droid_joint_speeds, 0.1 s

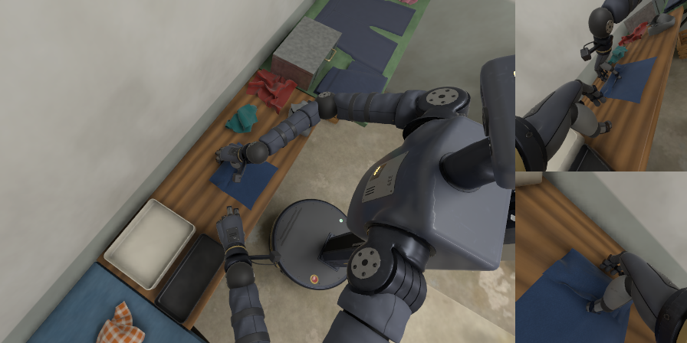R joints 54 8 -79 84 19 -78 73, 552 58 19, 0 0 -100, 100 5 0, 79, tips 15 0 125, 21 94 126, 4 94 126, -12 92 121, -27 93 108. L joints 21 87 -58 127 62 -7 1, 403 245 93, 24 -24 -94, -66 67 -34, 39, tips 15 -20 125, 24 -74 126, 6 -74 125, -10 -40 66, -21 -40 59. Torso joints 715. Base. Camera 311 347 876, 14 -35 -92, -85 -52 7

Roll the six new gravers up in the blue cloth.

[-0.01, 0.00, 0.00, 0.02, -0.01, -0.01, 0.01, 0.22, 0.000, 0.000, 0.000, 0.000, 0.000, 0.000, 0.000, -0.015, 0.000, 0.000, 0.000, 0.000, 0.000, 0.000, 0.000, 0.00, 0.00, 0.00, 0.00, 0.00, 0.00, 0.00, 0.59, 0.000, 0.000, 0.000, 0.000, 0.000, 0.000, 0.000, 0.000, 0.000, 0.000, 0.000, 0.000, 0.000, 0.000, 0.000, 0.000, 0.000, 0.000, 0.00]
